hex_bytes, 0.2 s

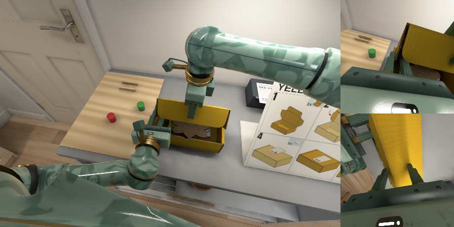R 70 402 312, -1 100 0, 21 0 98, 54. L -41 454 320, 15 20 97, 99 -2 -15, 16. Base. Head 20 54. Camera 568, 0 81 58, 100 0 0

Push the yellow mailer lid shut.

8008008008008008008877CF7CB719800800800DA2800800800800800
